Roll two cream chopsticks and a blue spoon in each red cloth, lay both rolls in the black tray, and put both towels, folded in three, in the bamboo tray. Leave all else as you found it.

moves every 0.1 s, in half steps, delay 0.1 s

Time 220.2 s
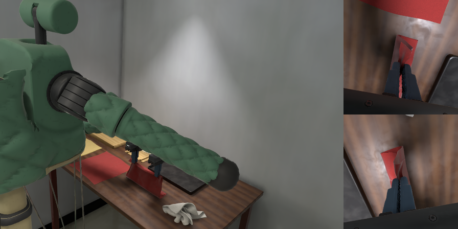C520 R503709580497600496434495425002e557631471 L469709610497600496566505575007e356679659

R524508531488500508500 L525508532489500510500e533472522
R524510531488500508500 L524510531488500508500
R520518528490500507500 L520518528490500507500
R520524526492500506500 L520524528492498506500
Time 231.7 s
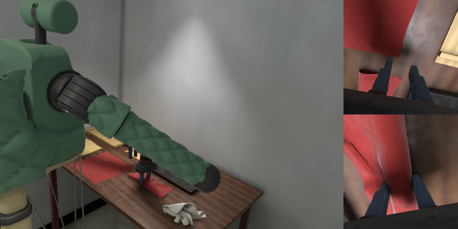C520 R485733599500600500434500425038e548650493 L463719641500600499566500576031e340667671

R506468508500500500497
R505468511
R508468512e507484519
R508470512
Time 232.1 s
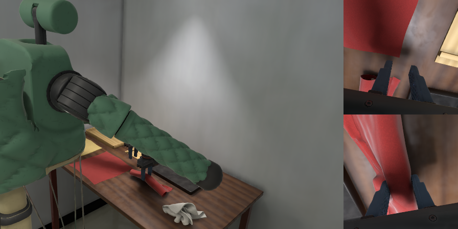C520 R487727601500600500434500425037e549648494 L463719641500600499566500576031e340667671

R510468511
R506470508
R507470510
R507472510
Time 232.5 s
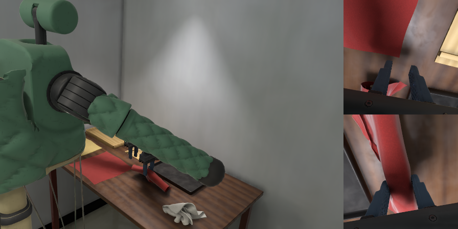C520 R489720603500600500434500425037e551645496 L463719641500600499566500576031e340667671

R506474508
R504480504
R502486504
R501490502
